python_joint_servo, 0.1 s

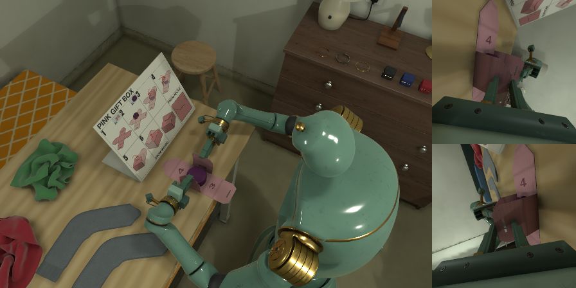R joints 37 25 -23 99 -110 86 5, 499 -57 90, 2 95 -31, -1 -31 -95, 32. L joints 36 19 -18 94 -116 96 -3, 502 56 79, -2 -95 -31, -1 -31 95, 24. Torso joints 246. Base. Camera 194 560 1226, 21 -51 -84, -90 -44 4
right.servo_j([0.640, 0.433, -0.397, 1.724, -1.917, 1.508, 0.088])
right.gripper.move(0.032)
left.servo_j([0.634, 0.338, -0.320, 1.643, -2.031, 1.676, -0.053])
left.gripper.move(0.024)
torso.move(0.246)
base.move(0.000, 0.000, 0.000)

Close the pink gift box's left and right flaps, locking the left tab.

right.servo_j([0.668, 0.453, -0.432, 1.734, -1.965, 1.521, 0.135])
right.gripper.move(0.030)
left.servo_j([0.664, 0.367, -0.364, 1.669, -2.093, 1.684, 0.000])
left.gripper.move(0.022)
torso.move(0.245)
